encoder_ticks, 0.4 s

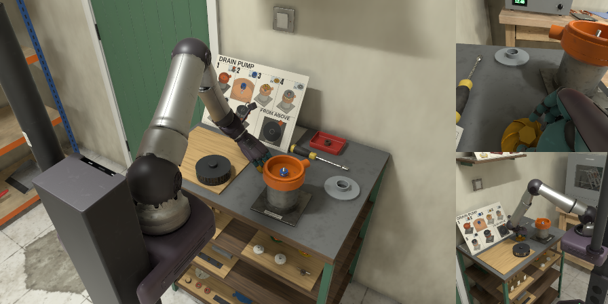R joints -22 67 -4 81 128 -56 2, 601 16 38, 44 -20 -88, -39 -92 1, 23, tips 15 20 124, 15 73 126, 6 43 74, -10 40 66, -21 39 59. Torso joints 813. Base. Camera -318 -475 896, 64 46 -62, 56 -83 -4
1803,2805,2003,2972,3501,1406,2072,23,15,20,124,15,73,126,6,43,74,-10,40,66,-21,39,59,813,0,0,2048

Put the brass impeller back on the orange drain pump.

1804,2826,2003,2961,3496,1414,2082,13,15,27,125,15,64,126,6,43,74,-10,40,66,-21,39,59,813,0,0,2048
